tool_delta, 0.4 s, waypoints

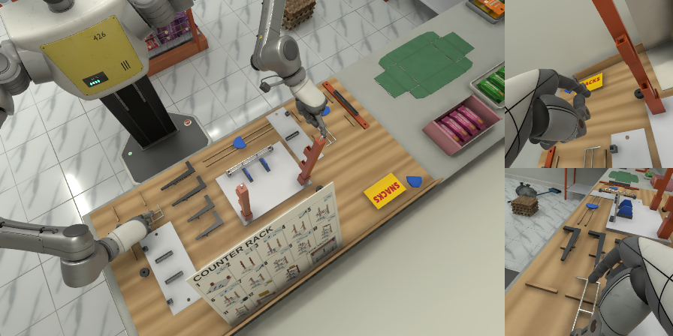R -383 855 174, -22 90 39, 87 0 50, 45, tips 12 8 134, 16 93 136, 7 47 80, -11 43 71. L 157 733 457, 8 99 -7, -80 11 59, 0, tips 27 -85 102, 31 -118 131, 6 -44 70, -11 -41 63. Base. Camera 1701, -2 92 38, 100 2 0

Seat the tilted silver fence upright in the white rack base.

R525616495497450501499t500499499i500500500m500500500r500500500 L500500500t500500501i500501500m501500499r500500500 B500500500
